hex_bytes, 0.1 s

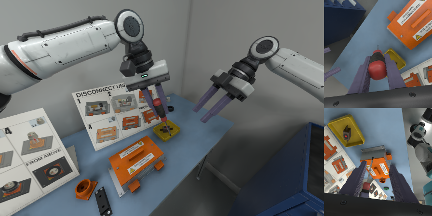R 148 256 331, -56 82 -10, 23 4 -97, 52. L -4 238 326, 29 95 5, -96 29 1, 29. Base. Camera 1340, 0 57 82, 100 0 0

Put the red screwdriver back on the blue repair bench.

7E378C7D380C78B85A9747D47A289D93C7F67B0FFF800800800
